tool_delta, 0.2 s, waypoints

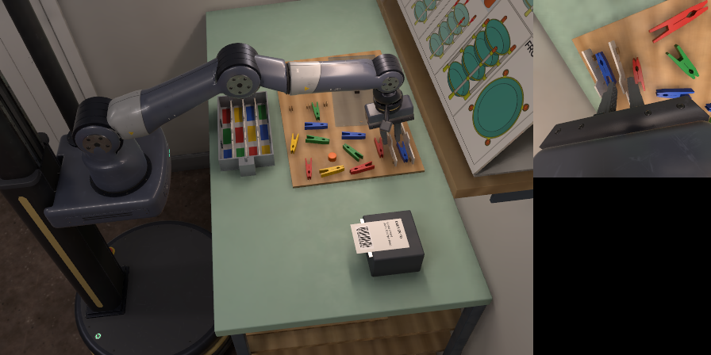R 240 1035 955, 15 99 2, -98 15 -9, 21. Base. Camera 1922, -6 77 63, 100 8 0

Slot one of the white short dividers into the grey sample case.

R500500500500500500499 B500500500
